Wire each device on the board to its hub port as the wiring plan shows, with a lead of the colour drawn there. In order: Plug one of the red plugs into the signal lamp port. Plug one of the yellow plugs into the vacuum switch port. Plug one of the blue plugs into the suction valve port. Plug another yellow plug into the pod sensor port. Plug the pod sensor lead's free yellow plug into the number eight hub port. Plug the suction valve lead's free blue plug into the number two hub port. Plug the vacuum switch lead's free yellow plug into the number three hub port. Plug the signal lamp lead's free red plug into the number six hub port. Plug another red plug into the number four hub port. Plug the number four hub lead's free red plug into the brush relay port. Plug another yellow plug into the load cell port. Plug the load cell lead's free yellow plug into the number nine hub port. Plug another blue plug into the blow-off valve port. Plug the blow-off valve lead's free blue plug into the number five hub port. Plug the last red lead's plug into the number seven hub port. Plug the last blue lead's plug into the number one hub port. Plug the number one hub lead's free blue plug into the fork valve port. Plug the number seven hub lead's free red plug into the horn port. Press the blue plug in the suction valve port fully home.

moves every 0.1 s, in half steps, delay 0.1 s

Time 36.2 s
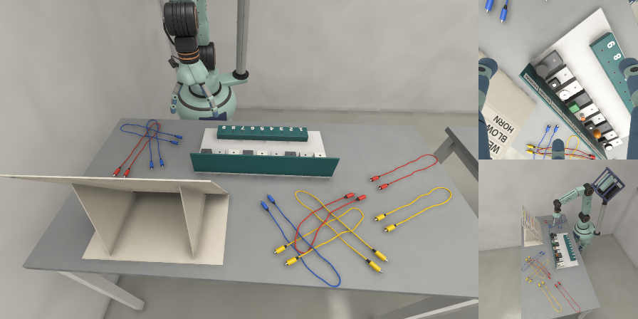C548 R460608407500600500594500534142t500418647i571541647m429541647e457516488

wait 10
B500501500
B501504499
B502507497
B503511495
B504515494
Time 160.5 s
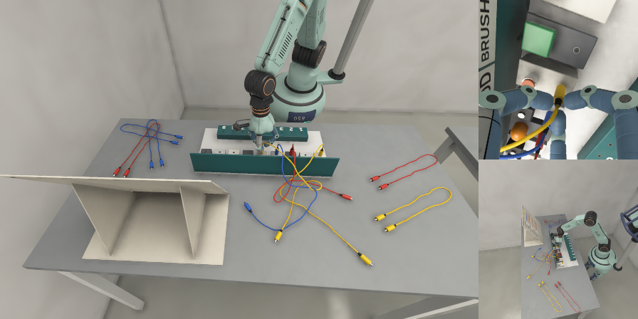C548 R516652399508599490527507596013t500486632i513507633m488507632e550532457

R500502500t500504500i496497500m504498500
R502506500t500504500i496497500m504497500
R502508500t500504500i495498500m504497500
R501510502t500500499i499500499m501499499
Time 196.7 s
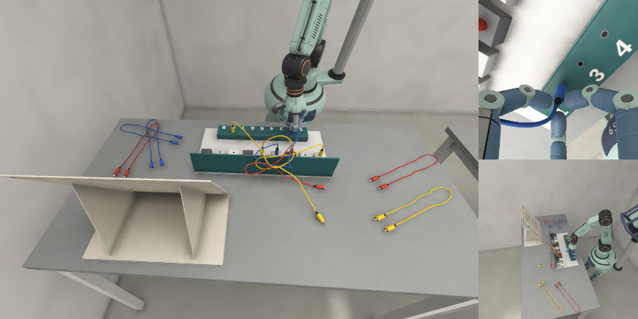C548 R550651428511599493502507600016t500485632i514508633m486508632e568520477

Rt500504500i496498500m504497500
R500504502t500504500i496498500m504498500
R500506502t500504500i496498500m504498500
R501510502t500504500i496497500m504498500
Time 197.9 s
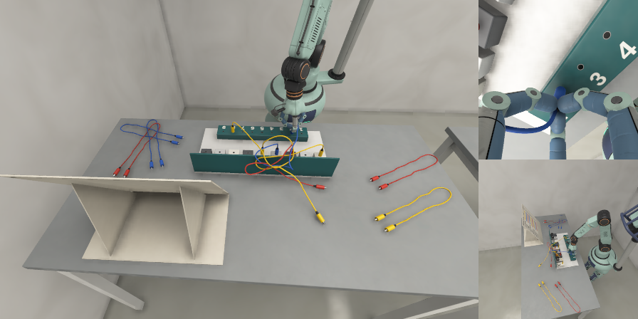C548 R550654428511599493502507600003t500490632i507504631m490505632e567520475

hold
R500502498t500507496i491495494m511494493
R500496500t500493505i505503504m498502503
R500486500t500477510i522513510m481512510
R498476500t500474510i528516511m474515511
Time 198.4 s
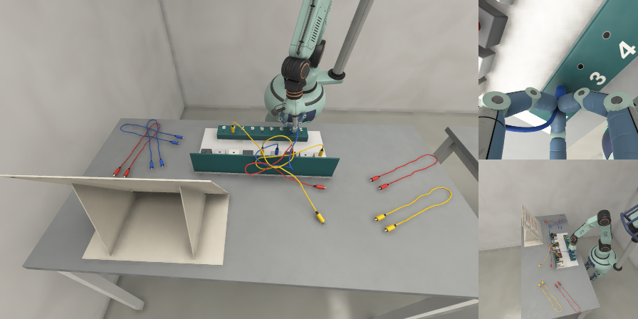C548 R550654428511599493502507600007t500487635i509505633m490506634e567520475

R498460501t500478506i523513508m477513508
R497444503
R495430503t500494500
R495426503t500498499i502501500m499501500
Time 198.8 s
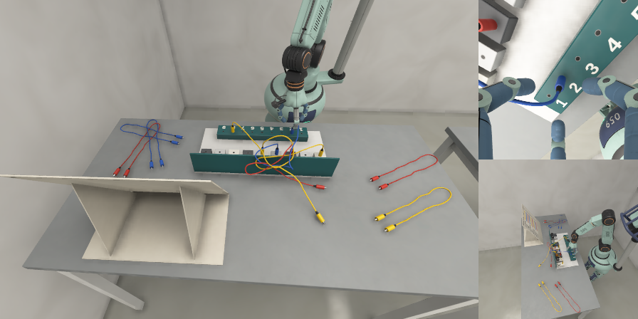C548 R549641429511599493502507600064t500461644i535520644m464520644e572517486

R498454501t500498500
R498486500
R498500500502500500500
hold
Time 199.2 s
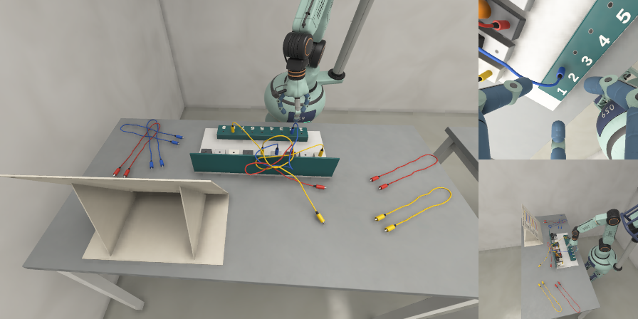C548 R549635429511599493502507600066t500459644i536520644m464521644e574516490

hold
R500482500
R500460498
R500442498
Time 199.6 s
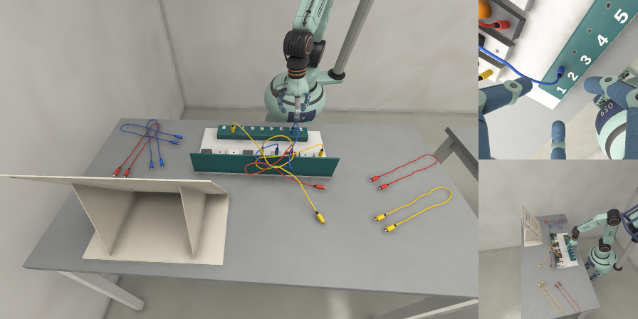C548 R549633429510599494502506600067t500459644i536520644m464521644e574516491

R500432500
R500426500
R500434500
R500460500
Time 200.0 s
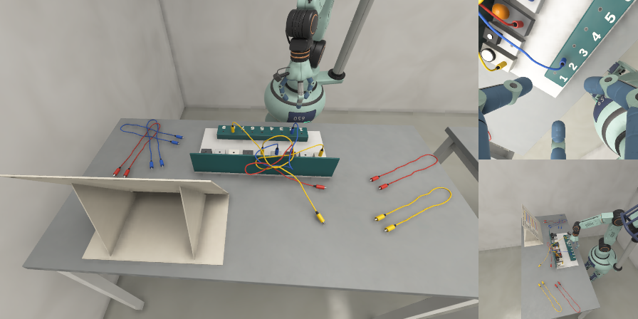C548 R549616429510599493502507600067t500459644i536520644m464521644e579515501

R500486500
hold
hold
hold
B498497500
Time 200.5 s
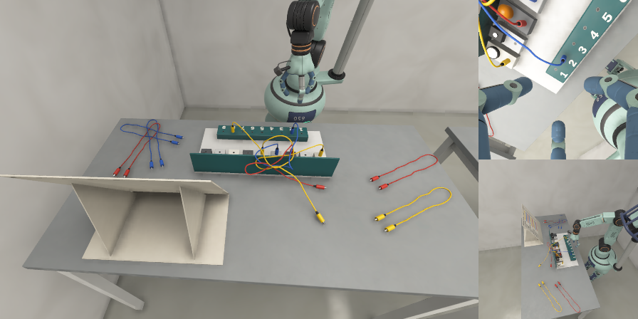C548 R549615429510599494502506600067t500459644i536520644m464521644e580515502

B496493500
B493488500
B491483500
B488478499
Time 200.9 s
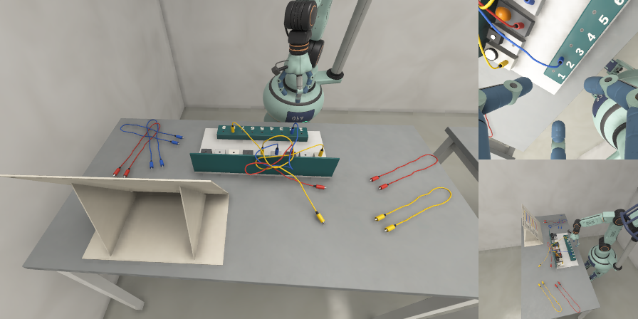C548 R545615430510599494502506600067t500459644i536520644m464521644e574515504

B486475499
B483471499
B482469500
B481466500
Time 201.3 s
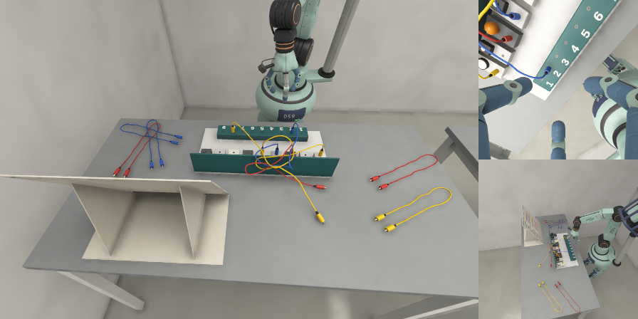C548 R533615436510599494502506600067t500459644i536520644m464521644e562515509

B480464499
B479463499
B479463499
B479463499
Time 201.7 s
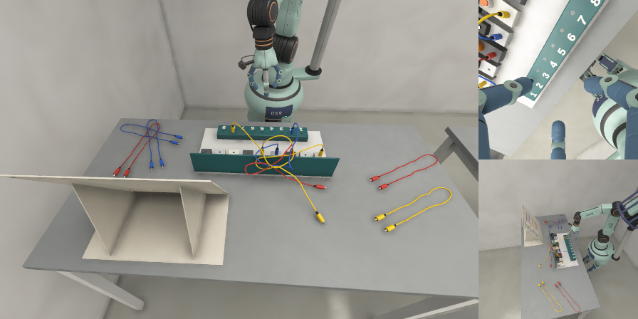C548 R516615443510599494502506600067t500459644i536520644m464521644e545515516

B480465499
B480466500
B482468500
B484471499
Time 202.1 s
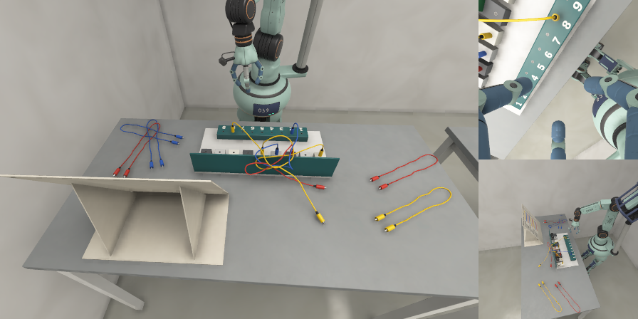C548 R502615449510599494502506600067t500459644i536520644m464521644e533515522

B486474499
B488479500
B490483500
B493488500
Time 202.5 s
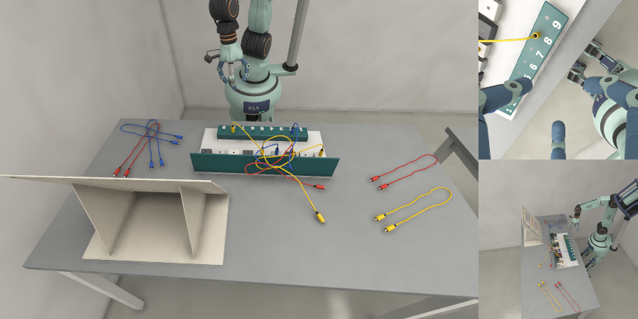C548 R488615455510599493502506600067t500459644i536520644m464521644e519515528

B496493500
hold
hold
hold
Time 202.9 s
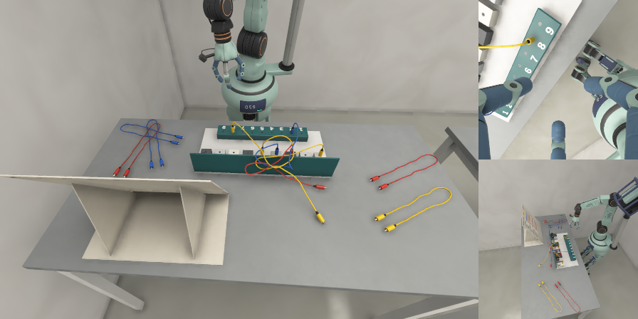C548 R486615456510599493502506600067t500459644i536520644m464521644e517515528

hold
hold
R502494482496490499500t500503497i494497492m506496492
R509488463494478501500t500509493i490494489m510494489
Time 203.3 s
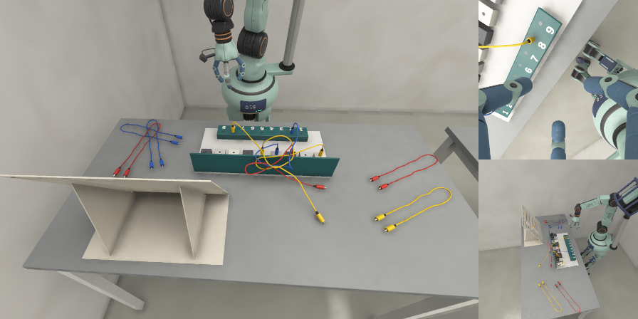C548 R486615456510599493502506600067t500459644i536520644m464521644e517515528

R515488446489464502500t500511490i490495491m509494491
R522492433487456503500t500510492i491495495m508495495
R529496420485450503500i492495499m508496499
R534500414483446502500i495497499m505497499
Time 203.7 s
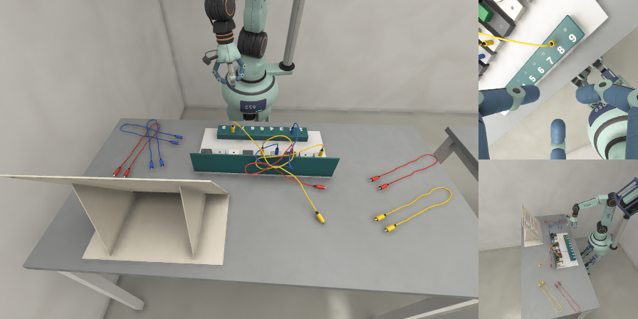C548 R490612443511599489474514596039t500472633i523514633m476513633e513516521

R538506408481444504500t500503500i496498500m504498500
R540510409481446504500t500505500i498499500
R542512409480446506500t500500499i497498499m503498499
R543514409480446506500t500502498i493496496m508496496
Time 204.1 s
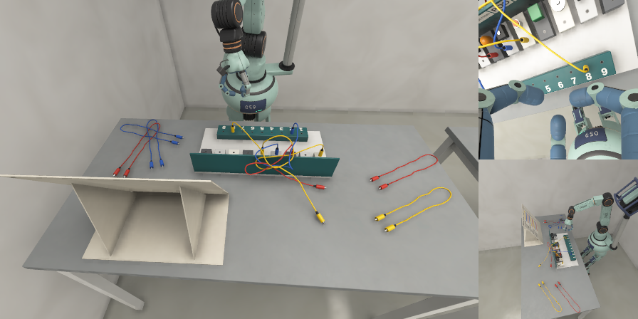C548 R497613426514597482442522578030t500475633i519511633m481511633e510517513

R543516411480448506500t500502499i498499499m503499499
R545518412480448508500t500506498i495497497m505497497
R545522412477448509500t500502501i504502502m496502502
R547524412477448509500
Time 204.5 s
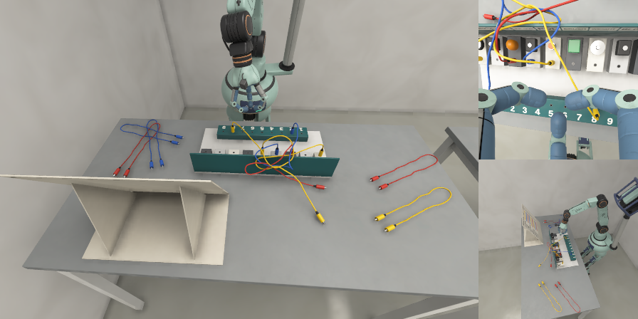C548 R506616406517595476415527546021t500478631i514508630m486508631e509521499

R546526414479448510500
R546528416479448510500
R548530417477448509500
R548532417477450511500
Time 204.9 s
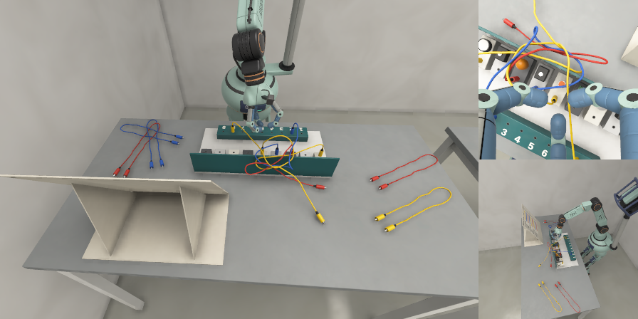C548 R517622388521593469403524506026t500479632i518510632m482510632e509528485

R547534421476450513500
R547536423476452513500
R551540423475450513500
R550542425475452513500
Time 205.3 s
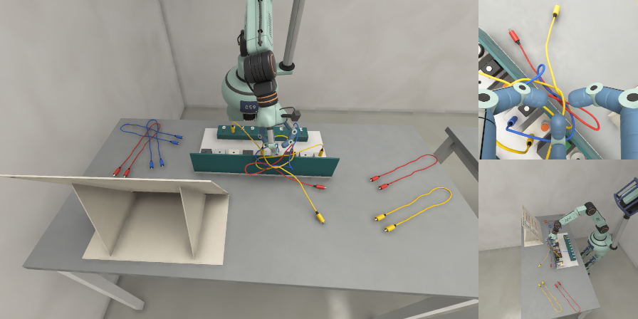C548 R527629370525589463407513467026t500479632i518510632m482510632e511537472

R549544429474452515500
R549548431474452515500
R548552435474454516500
R547554439474456516500
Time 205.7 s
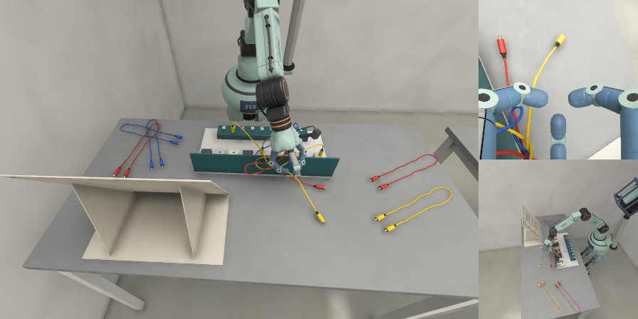C548 R538638354531585458425495434026t500479632i518510632m482510632e515550460

R542556450476458515500
R538556461478464513500
R528552476484476509500
R522546487491488504500
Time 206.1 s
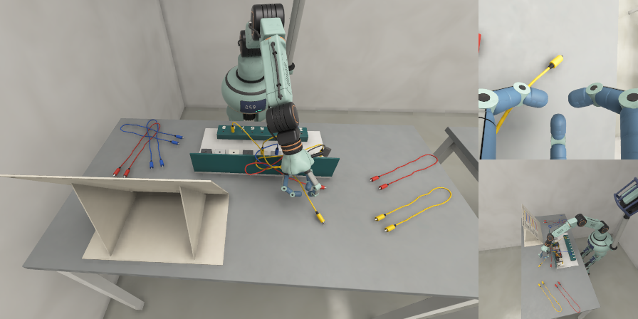C548 R548650343535582454450475417026t500479632i518510632m482510632e518563451

R512528494
hold
hold
hold
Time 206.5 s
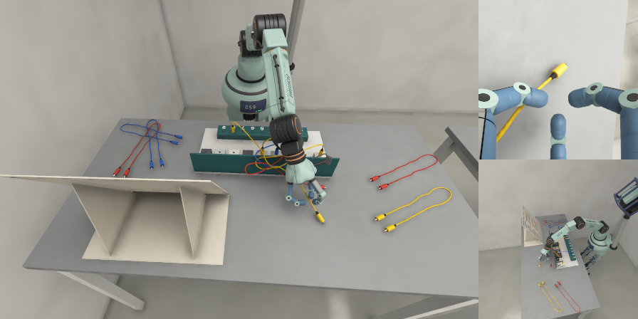C548 R551656341536581453455470416026t500479632i518510632m482510632e519568449

R517510488
R535520473500498500500
R543526467
R538526468
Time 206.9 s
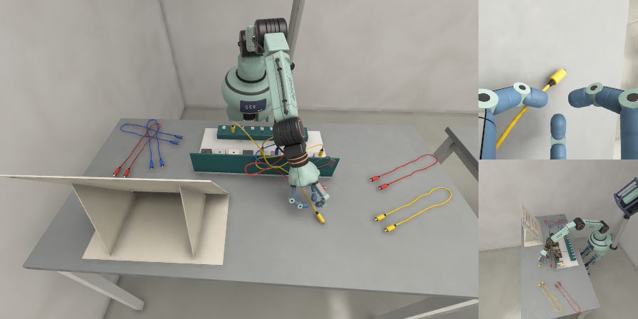C548 R555658339536581453455471416026t500479632i518510632m482510632e521573447

R528530476498500500500
R516534483
R506530491
R503522497
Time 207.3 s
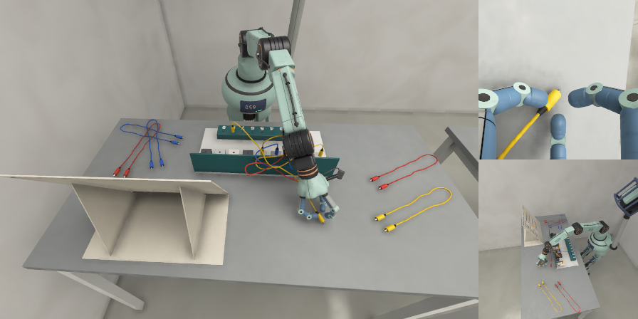C548 R561665333536581453456470415026t500479632i518510632m482510632e524584443

R500516498
R500512500
R500508500
hold
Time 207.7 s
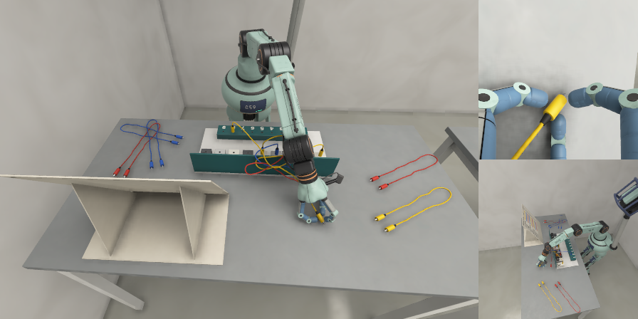C548 R561668333536580453455470416026t500479632i518510632m482510632e525587442

hold
R499506498
R499510496t500499501
hold
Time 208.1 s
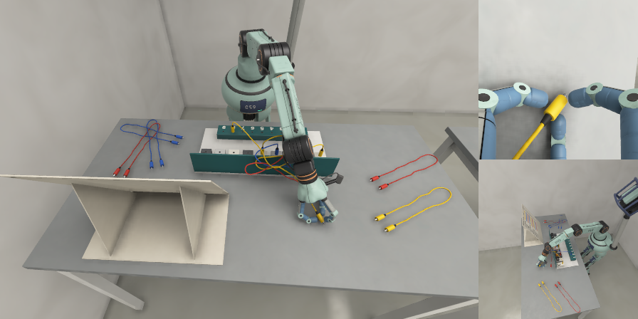C548 R561668333536580453455471416026t500479632i518510632m482510632e525588442

hold
Rt500505501i496498500m504497500
hold
Rt500505500i496498500m504497500
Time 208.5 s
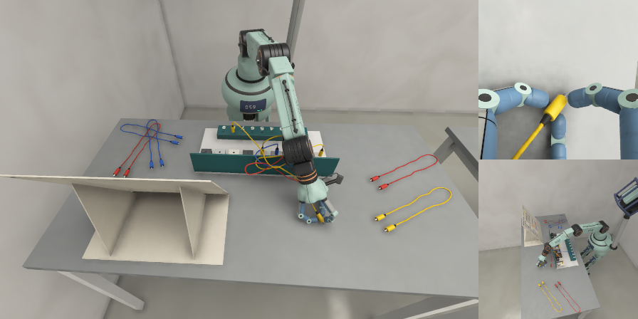C548 R561668333537580453455471415022t500481633i517510632m484509633e524588442

Rt500504500i496498500m504498500
Rt500504500i496498500m504498500
R500508498t500498500i496498500m499500500
Rt500499500i500499500m501499499
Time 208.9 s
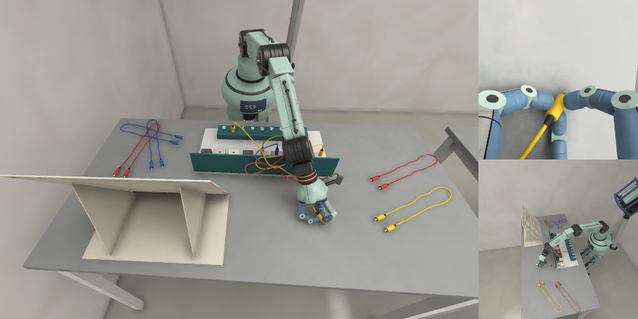C548 R561669332536580453455471416013t500486633i513507633m487508633e524589442

Rt500502499i497498498m504497497
Rt500506497i493496495m508495495
Rt500507496i491495493m509494493
R500500500m508494494
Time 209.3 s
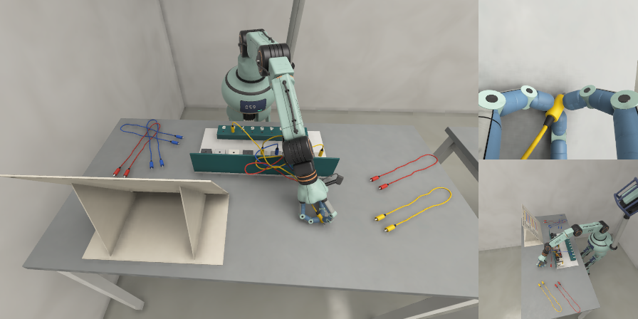C548 R561669332536580453455470416012t500486632i513507632m488508632e525589442

R500492500
R500478500i492496495
R500466500t500503499i496498498m505496497
R500456500
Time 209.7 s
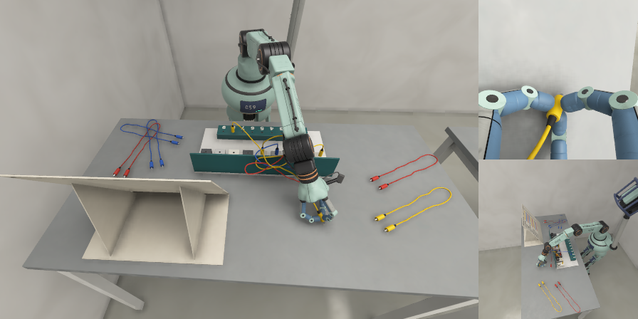C548 R561666332536580452455470416010t500486631i510506631m489508632e525587442

R500456500
R500472500
R500490500
hold
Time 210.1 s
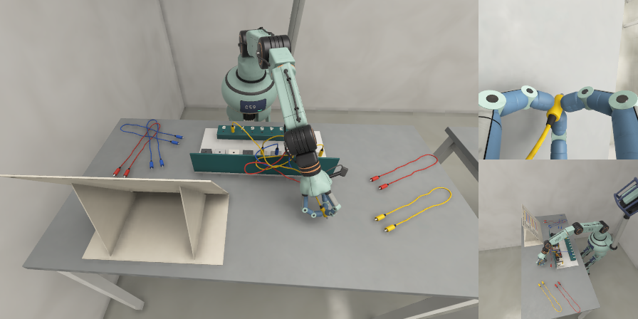C548 R561658332536580453455470416010t500486632i510506631m488508632e524582444

hold
Rt500504497i505503502m505495496
Ri501501502
Ri497498501
Ri497498501
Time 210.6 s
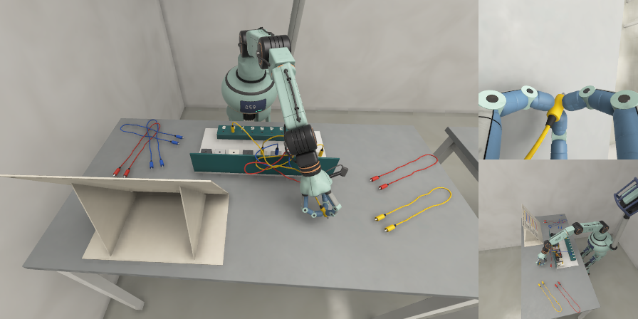C548 R561658332536580453455470416012t500486632i513507632m489508632e524582444

Ri497498501
Rt500504498i497498501
hold
hold
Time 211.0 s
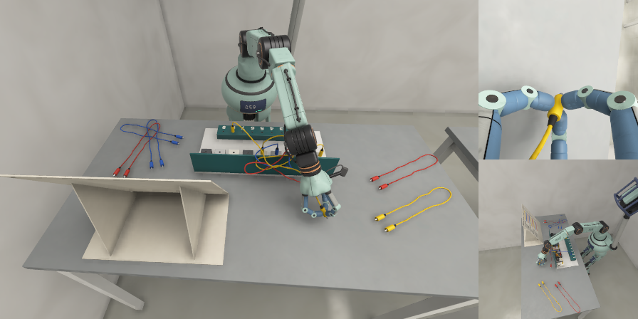C548 R561658332536580453455470416010t500486632i511506635m489508632e524582444

hold
R499474504499496504500i502502503
R497448512501490506500
R494430527503482513500i502502503
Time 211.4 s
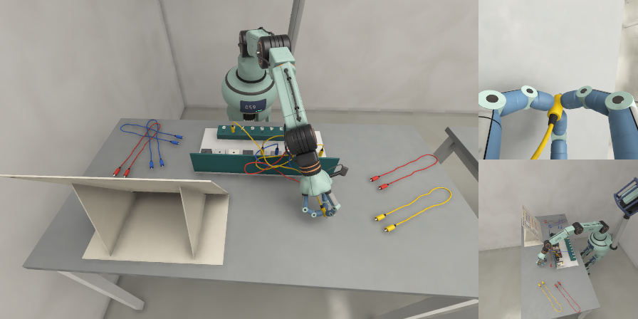C548 R561655333536581453458469415011t500486632i511507637m489508632e524579445

R487422546504472519500i502501503
R483424566503464523500i502501503
R479430581504460526500i502500503
R477442589506460528500
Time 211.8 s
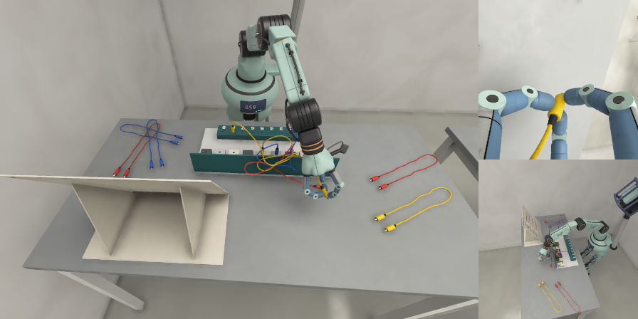C548 R558641342534585460478466408013t500487632i514508640m489508632e523566450

R476450595506460528500
R477458601506458528500
R477464601506458528500
R476472605507458530500
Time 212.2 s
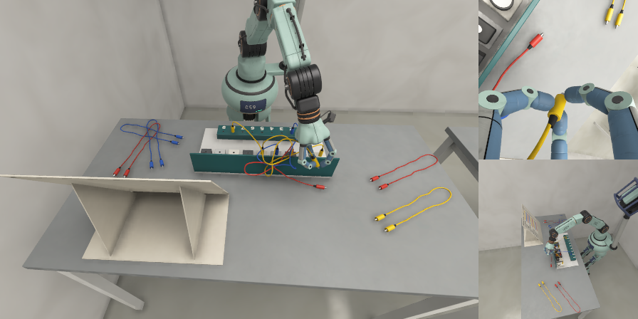C548 R553630362526592471512467406013t500487632i515508642m489508632e522548462

R475478607507458530500
R475484607506458528500
R475490607506458528500
R475498607505458530500
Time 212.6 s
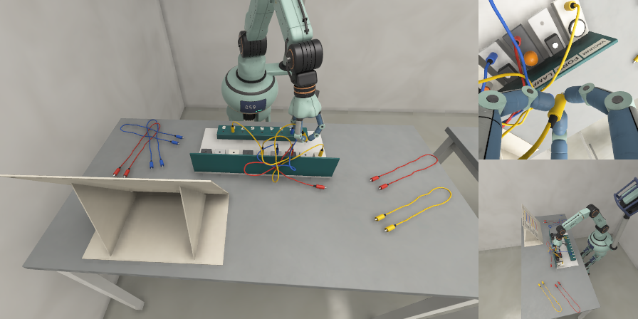C548 R547625385514597480547476415013t500487632i515508642m489508632e521534477

R477504608507458530500
R478514606508458528500
R479526602506458528500
R481544598505458530500
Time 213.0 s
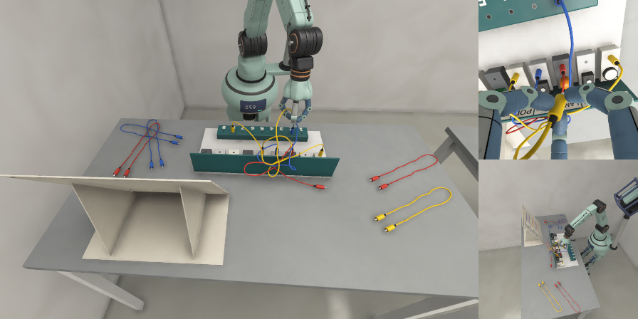C548 R541627411497599485577493436013t500487632i515508642m489508632e520524495

R485560591506460528500
R493572564505468522500
R498582543503478515500
R501576521502490509500
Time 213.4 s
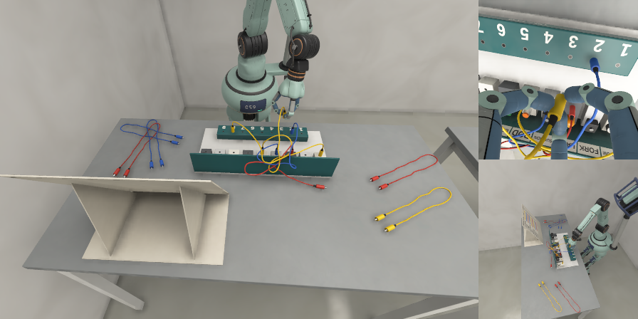C548 R538638427484598485590508457013t500487632i515508642m489508632e521522497

R503558505501496502500
R502532500
hold
hold
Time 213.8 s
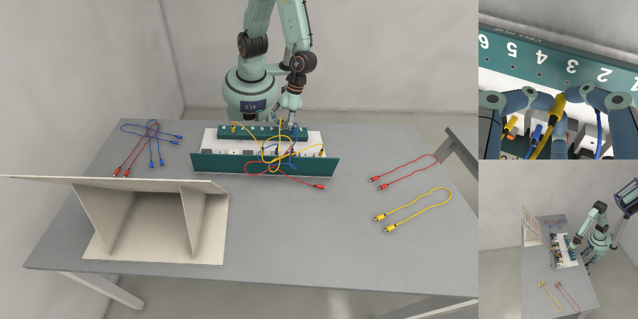C548 R538651429481597485592512462013t500487632i515508642m489508632e524526491

hold
R502516499492502506500
R505530497487502513500
R506528499490500510500
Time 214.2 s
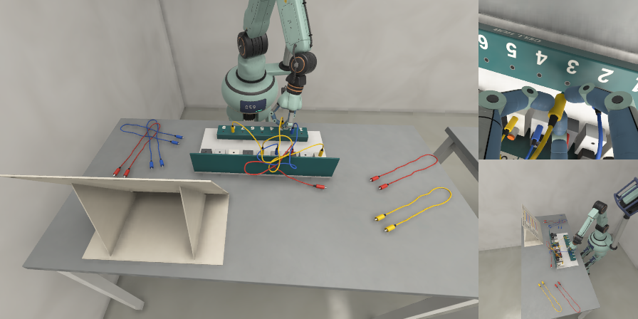C548 R538652429479596483591513461013t500487632i515508642m489508632e525526490

R502516500
R498510500
R498510500
R501508502506500493500
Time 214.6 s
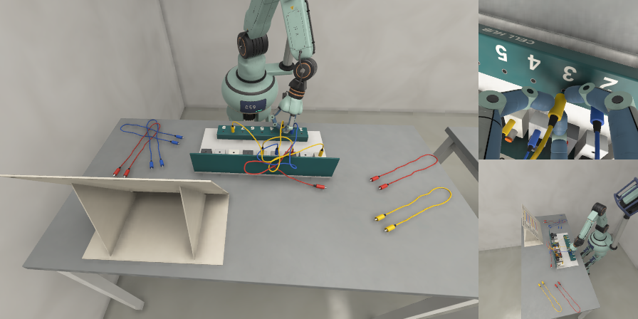C548 R538656429475594479591515460013t500487632i515508642m489508632e528528487

R501504502511500486500
R500502500509500490500i498501498
Ri499501499
R502502500500498498500
